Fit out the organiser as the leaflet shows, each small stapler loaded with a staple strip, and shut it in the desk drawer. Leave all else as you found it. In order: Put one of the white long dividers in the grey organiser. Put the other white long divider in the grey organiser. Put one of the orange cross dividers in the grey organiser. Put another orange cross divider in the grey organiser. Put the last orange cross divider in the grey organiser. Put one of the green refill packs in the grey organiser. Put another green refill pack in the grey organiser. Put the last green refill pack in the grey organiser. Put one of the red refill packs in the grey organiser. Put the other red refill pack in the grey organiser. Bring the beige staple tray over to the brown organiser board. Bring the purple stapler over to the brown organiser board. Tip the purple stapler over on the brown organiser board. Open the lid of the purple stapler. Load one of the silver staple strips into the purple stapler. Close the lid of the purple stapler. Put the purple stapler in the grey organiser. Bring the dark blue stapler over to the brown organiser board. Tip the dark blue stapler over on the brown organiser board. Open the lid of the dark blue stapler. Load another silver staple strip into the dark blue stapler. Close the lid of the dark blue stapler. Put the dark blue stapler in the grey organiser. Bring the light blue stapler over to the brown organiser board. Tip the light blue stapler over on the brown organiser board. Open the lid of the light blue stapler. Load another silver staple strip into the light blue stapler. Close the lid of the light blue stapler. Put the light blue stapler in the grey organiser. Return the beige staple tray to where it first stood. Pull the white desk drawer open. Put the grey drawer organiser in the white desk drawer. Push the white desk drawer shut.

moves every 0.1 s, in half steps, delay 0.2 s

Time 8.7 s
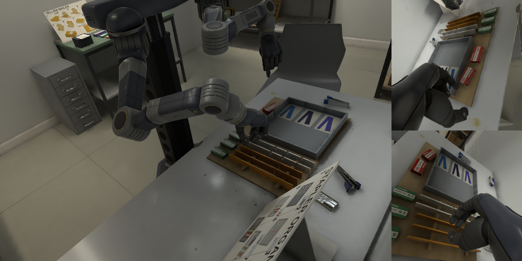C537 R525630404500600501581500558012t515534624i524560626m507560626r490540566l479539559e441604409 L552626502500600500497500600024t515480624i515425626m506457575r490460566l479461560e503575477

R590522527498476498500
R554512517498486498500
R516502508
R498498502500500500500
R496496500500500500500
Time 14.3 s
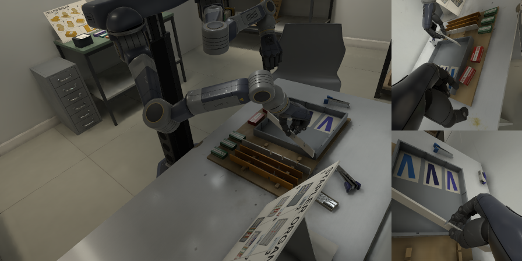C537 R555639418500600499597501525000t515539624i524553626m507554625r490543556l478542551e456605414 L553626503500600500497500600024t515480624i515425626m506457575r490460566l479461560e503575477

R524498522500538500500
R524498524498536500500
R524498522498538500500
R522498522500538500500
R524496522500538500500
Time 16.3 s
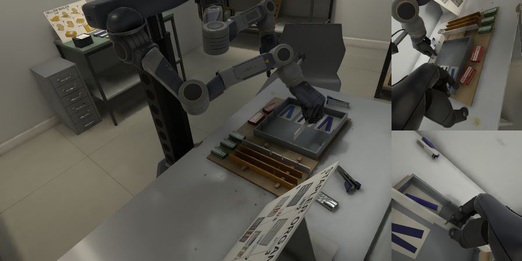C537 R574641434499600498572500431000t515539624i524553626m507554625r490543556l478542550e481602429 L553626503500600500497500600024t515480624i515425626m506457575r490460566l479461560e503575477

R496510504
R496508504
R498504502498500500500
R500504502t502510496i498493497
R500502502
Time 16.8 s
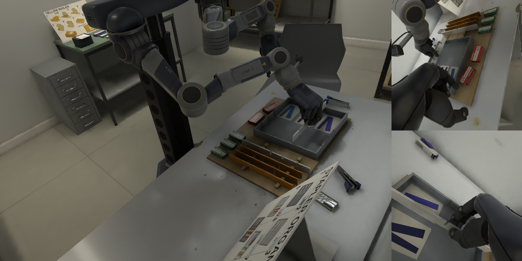C537 R574643434502600495572495430000t515539624i524553626m507554625r490543556l478542550e479605429 L553626503500600500497500600024t515480624i515425626m506457575r490460566l479461560e503575477

R500500500
R502500498500502500500
hold
R500500502
R498502504502502498500
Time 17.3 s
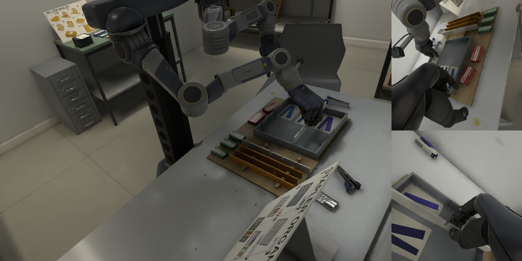C537 R575644434502600495571495430000t515539624i524553625m507554625r490543556l478542550e480605430 L553626503500600500497500600024t515480624i515425626m506457575r490460566l479461560e503575477

R496504504
R496504502502500496500
R498502500502498498500
R500500498502498500500
R500500498502498498500
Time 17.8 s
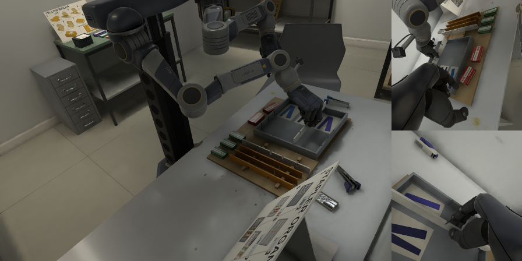C537 R574645434504600497571495430000t515539624i524553625m507554625r490543556l478542550e479606430 L553626503500600500497500600024t515480624i515425626m506457575r490460566l479461560e503575477

R500500500500498498500
R498500500
R496500502500500500500
hold
hold
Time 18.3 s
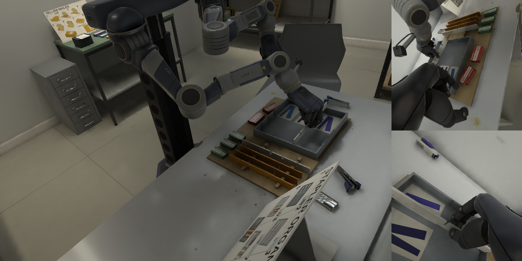C537 R575645433505600497572495430000t515539624i524553625m507554625r490543556l478542550e478606430 L553626503500600500497500600024t515480624i515425626m506457575r490460566l479461560e503575477

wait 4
R498498500
Re502492496
hold
Rt502510497i499495498m499494497
hold
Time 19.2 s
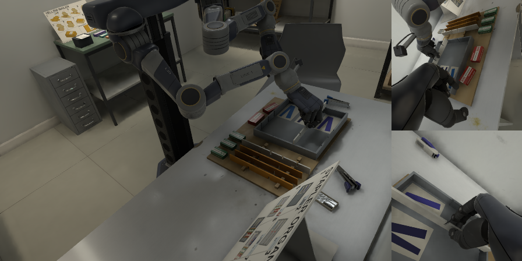C537 R574645434504600497572495430000t515539624i524553625m507554625r490543556l478542550e478605429 L553626503500600500497500600024t515480624i515425626m506457575r490460566l479461560e503575477

R496500500496502498500
R496502500494502498500
R498502498
R498500498498502500500
R498498498
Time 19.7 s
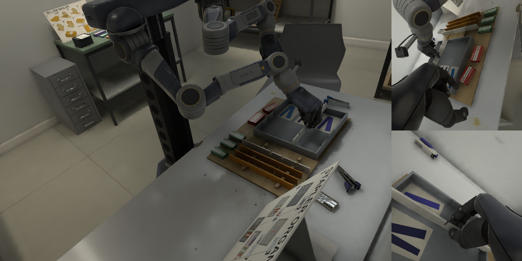C537 R574646433505600495571493430000t516539624i524553625m506554625r490543556l478542550e478606429 L553626503500600500497500600024t515480624i515425626m506457575r490460566l479461560e503575477

R500500498498502500500
R498500500
R498500504500498502500
hold
R498498502
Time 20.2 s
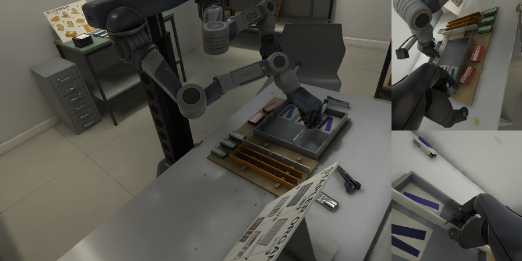C537 R574646433504600494571493430000t516539624i524553625m506554625r490543556l478542550e478606430 L553626503500600500497500600024t515480624i515425626m506457575r490460566l479461560e503575477

hold
hold
R498508500
R498516500
R498520500502498500500
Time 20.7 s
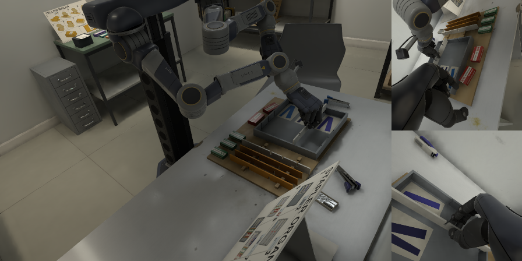C537 R574647433504600494571493430000t516539624i524553625m506553625r490543556l478542550e478606430 L553626503500600500497500600024t515480624i515425626m506457575r490460566l479461560e503575477

R496518500t500507498i499496499m500496498
R498510500t500503499i500499499m500499499
Rt500499500i500501500m500501500
R498500502t500498500i500502500m500502500
Rt500497500i500503500m500503500
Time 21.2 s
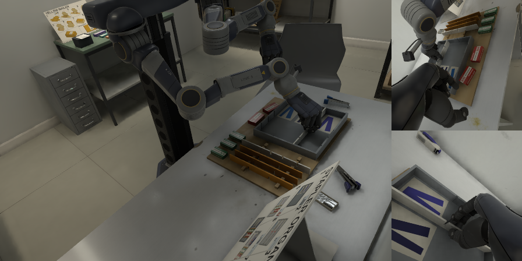C537 R574651433504600495572493430002t515538624i524554625m506554625r490543556l478542550e478608430 L553626503500600500497500600024t515480624i515425626m506457575r490460566l479461560e503575477

Rt500496500i500504500m500504500
Rt500498500i500505500m500504500r500499502l500499501
Rr500496503l501498505
R498492500i500501500r500499505l500499504
R494468496500494500500r500499504l501499506
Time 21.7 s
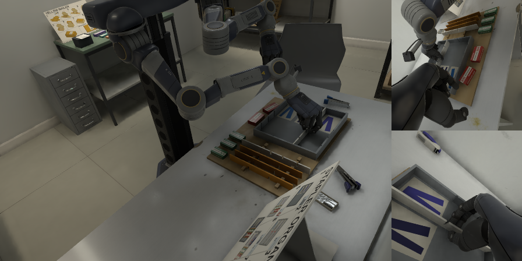C537 R574651433504600495571494430011t515534624i524560625m506559625r490541558l478541552e477608430 L553626503500600500497500600024t515480624i515425626m506457575r490460566l479461560e503575477

R486446490500486500500
R472460478500466500500r500500502l501499503e455494457
R458488467500444502500r500500502l500500502
R449500459500434504500r500500502l500500501
R447502459500432504500r500500502
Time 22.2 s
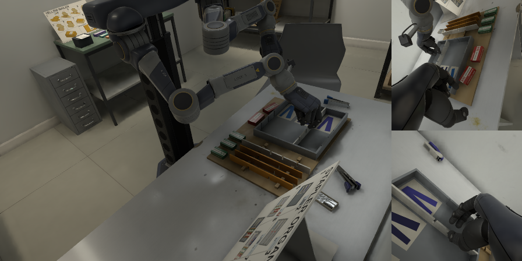C537 R569643429505600496587494451011t515534624i524560625m506560625r490540563l479539559e468607422 L553626503500600500497500600024t515480624i515425626m506457575r490460566l479461560e503575477

R450502461500434504500r500500502
R450502461500434504500r500500502
R449502459500434504500l500499501
R449502459502434504500
R451500459502434504500
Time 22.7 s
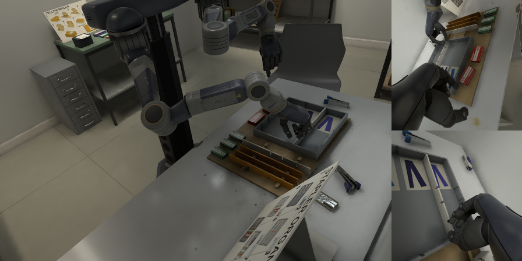C537 R555644417503600498599498513011t515534624i524560625m506560625r490540566l479539559e451607414 L553626503500600500497500600024t515480624i515425626m506457575r490460566l479461560e503575477

R451500459500432504500e504474488
R450500461500432504500e516468488
R454500465500438502500e524470492
R474500480500462500500
R492500496
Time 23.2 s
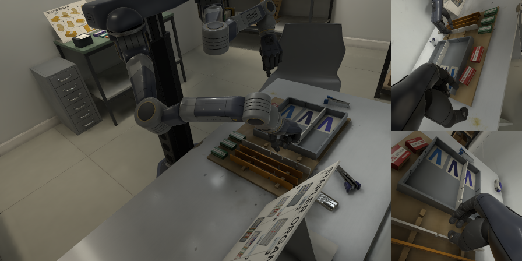C537 R541644405501600500573500568011t515534624i524560625m506560625r490540566l478539560e452601410 L553626502500600500497500600024t515480624i515425626m506457575r490460566l479461560e503575477

R498498500500498502500
hold
hold
R500516504
R500532504
